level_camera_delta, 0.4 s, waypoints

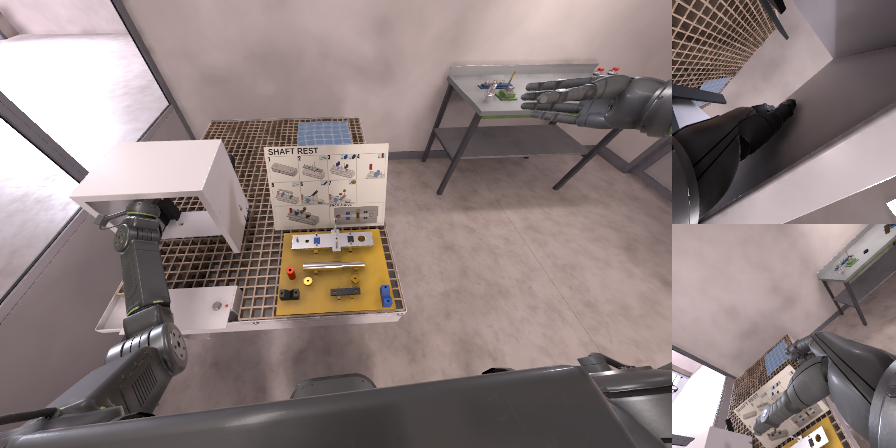R 303 144 358, -89 21 39, 44 24 87, 81, tips 13 -10 103, 18 89 104, 3 90 105, -11 90 102, -24 88 86. L -489 341 470, 1 -89 45, -3 -45 -89, 27, tips 57 -75 72, 27 -110 91, 5 -118 95, -17 -112 91, -39 -93 80. Base. Camera 1598, 0 79 61, 100 0 0

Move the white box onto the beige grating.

R501499498500500500500 L501504498503500501501t506509505i499507505m499510507r500508506l500500500 B500500500
